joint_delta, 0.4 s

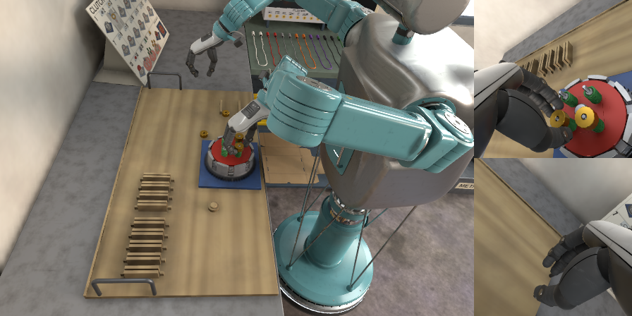R joints 113 62 -105 116 62 -64 62, 537 -271 969, 0 0 -100, 100 1 0, 26, tips 15 26 125, 24 68 125, 6 67 125. L joints 119 13 -108 122 74 -96 139, 430 61 959, 1 0 -100, -86 -52 -1, 25, tips 16 -27 124, 24 -67 125, 6 -66 125. Torso joints 260. Base. Camera 508 676 1552, -9 -69 -72, -100 4 8

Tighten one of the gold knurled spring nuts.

R499500500500499501500501t500500500i500500500m500501500 L498489502487515486518495t500496500i500504500m500503500 B500500500
